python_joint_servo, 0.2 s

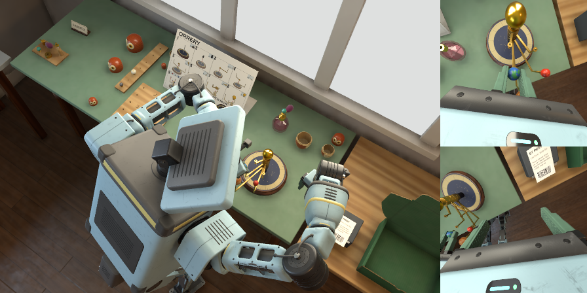R joints -3 133 31 106 127 -79 33, 447 -339 301, -1 0 -100, 0 -100 0, 110. L joints 114 5 -85 119 -114 98 96, 380 -64 200, 44 -12 -89, -27 -96 -1, 23. Torso joints 437. Base. Camera -150 -503 1635, 32 35 -88, 76 -65 2
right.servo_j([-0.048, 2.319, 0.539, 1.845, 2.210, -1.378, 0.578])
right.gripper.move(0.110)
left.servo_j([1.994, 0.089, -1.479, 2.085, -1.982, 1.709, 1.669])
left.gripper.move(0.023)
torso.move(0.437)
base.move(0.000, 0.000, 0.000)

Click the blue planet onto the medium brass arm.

left.servo_j([1.988, 0.077, -1.489, 2.044, -1.998, 1.690, 1.644])
left.gripper.move(0.001)
